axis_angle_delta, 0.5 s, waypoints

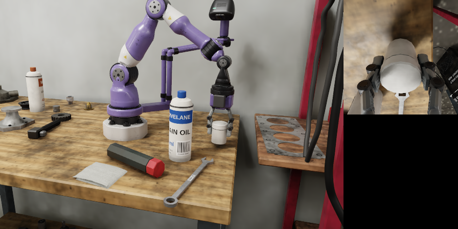R 235 219 1051, 0 0 -100, 77 64 0, 46. Camera 874 -304 1327, -84 47 -27, 48 88 2

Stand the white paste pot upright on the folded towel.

position: 0.3 -5.8 17.5; rotation: -0.96 0.14 -0.23 0.1; gripper: 3.9
